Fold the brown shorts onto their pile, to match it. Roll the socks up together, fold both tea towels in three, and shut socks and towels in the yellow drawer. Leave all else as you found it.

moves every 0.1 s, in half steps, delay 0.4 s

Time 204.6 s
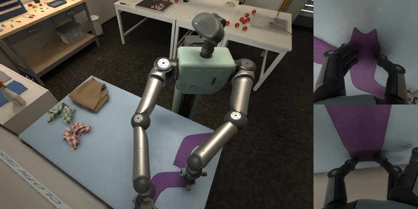C552 R480749259485595473584498446034t500473645i523602629m500525646r477603629e480663350 L546749296500600499501499400038t500529645i523473646m500473647r477473646e595653347

R501504503
R501504503t500500499
hold
Lm500498500
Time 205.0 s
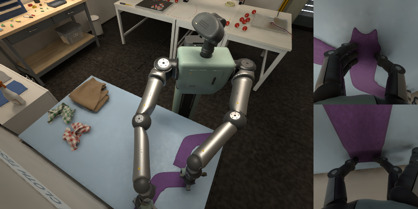C552 R480749259485595473584498446034t500473645i523602629m500525646r477603629e481663350 L546749297500600500501500400038t500529645i523473646m500474647r477473646e594653347

Lr500500501
Rt500499501 Li500499501
Rt500502500i500499501m500496499r500499501
Rt500505499i500496503m500491498r500497503 Lm500498501
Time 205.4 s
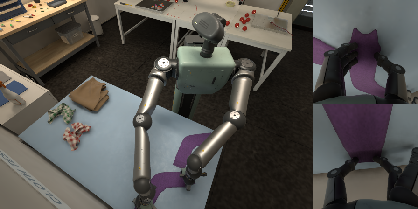C552 R480750259484595473584498446034t500473644i523602629m500525646r477603629e482663350 L546749297500600500501500400039t500529645i523473646m500473646r477473647e594653347

Rt500508498i500494505m500488497r500493506
Rt500507499i500494505m500491498r500493506 L502504504500500500500
Rt500504500i500494505m500497500r500493506 Lr500499500
Ri500494505m500501501r500495504
Ri500493504m500502502r500498502 Li500499500
Rt500500501i500495504m500502501r500501499
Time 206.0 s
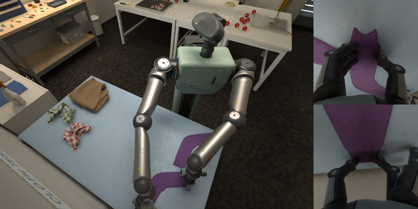C552 R480750259484595473584498446017t500479643i523597634m500514644r477597634e482663350 L546749296500600500501500400039t500529645i523473647m500472647r477473647e594653347

Ri500499500m500502501r500503498
Rt500499501i500503498m500502501r500505496 Lm500499500
Rt500500501i500505496m500501501r500506495 Li500500501m500500501r500501500
Rt500503500m500495499 Lt500496500i500504500m500504500r500504500
